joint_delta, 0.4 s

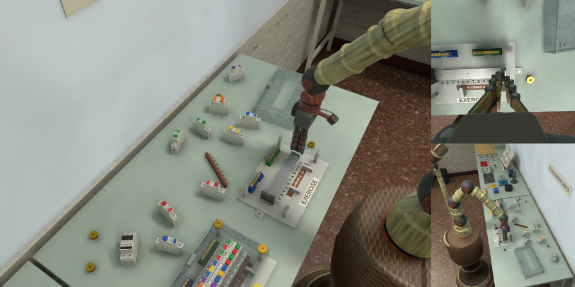R joints 32 -2 35 111 0 35 -20, 397 -227 77, 0 0 -100, -20 -98 0, 8. Torso joints 243. Base. Camera 390 632 975, 23 -63 -74, -94 -34 0

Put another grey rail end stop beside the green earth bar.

R501504500496500501499492 B500500500
